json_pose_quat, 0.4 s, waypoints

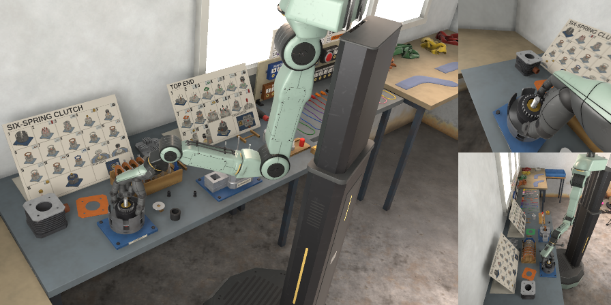R 442 345 91, -11 30 -95, 98 20 -5, 43, tips 19 14 149, 19 97 150, 8 54 76, -13 51 67. Base. Camera -424 1202 1178, 41 -71 -58, -84 -54 8
{"arm": {"position": [0.442, 0.345, 0.091], "rotation": [0.137, -0.626, -0.763, -0.082], "gripper": 0.043, "thumb": [0.019, 0.014, 0.149], "index": [0.019, 0.097, 0.150], "middle": [0.008, 0.054, 0.076], "ring": [-0.013, 0.051, 0.067]}, "base": [0.000, 0.000, 0.000]}

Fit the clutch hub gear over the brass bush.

{"arm": {"position": [0.442, 0.344, 0.087], "rotation": [0.141, -0.626, -0.763, -0.083], "gripper": 0.028, "thumb": [0.023, 0.047, 0.143], "index": [0.023, 0.065, 0.143], "middle": [0.008, 0.053, 0.076], "ring": [-0.013, 0.051, 0.068]}}
